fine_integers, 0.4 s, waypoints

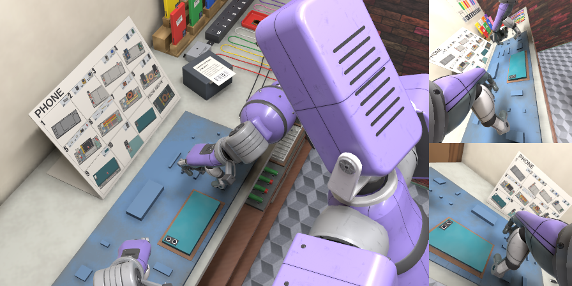R 420 -80 103, 0 0 -100, 100 0 0, 34, tips 15 13 110, 15 81 110, 6 44 74, -10 40 66. L 413 187 103, 0 0 -100, -50 86 0, 33, tips 15 -14 109, 15 -80 111, 7 -43 74, -10 -40 66. Base. Camera 86 478 1057, 30 -55 -78, -88 -47 0
42043,-8045,10305,22164,22261,-13,3396,1505,1322,10969,1521,8081,11026,590,4355,7396,-1010,4030,6616,41282,18726,10260,8202,-30320,26,3280,1493,-1372,10911,1520,-7998,11061,656,-4306,7445,-973,-4046,6607,0,0,0

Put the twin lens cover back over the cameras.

done
